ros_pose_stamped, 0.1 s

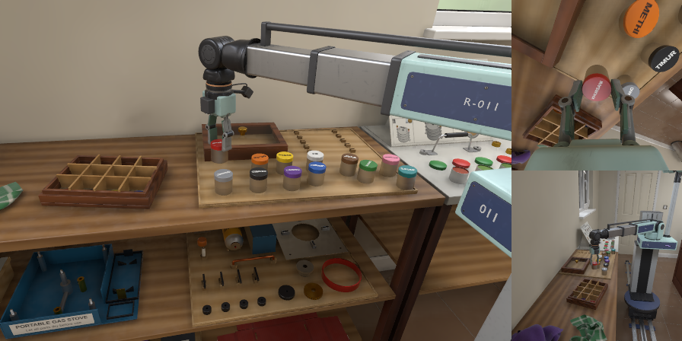R 519 -548 108, 0 0 -100, -51 86 0, 45. Base. Camera 641 278 487, -23 -84 -49, -97 24 4
pose: {position: {x: 0.5190, y: -0.5478, z: 0.1075}, orientation: {x: -0.267, y: 0.964, z: -0.002, w: 0.000}}
gripper: {position: 0.0450}
base: {forward: 0.0000, left: 0.0000, turn_left: 0.000}

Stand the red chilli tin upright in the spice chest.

pose: {position: {x: 0.5638, y: -0.5438, z: 0.1430}, orientation: {x: -0.267, y: 0.964, z: -0.001, w: 0.000}}
gripper: {position: 0.0353}
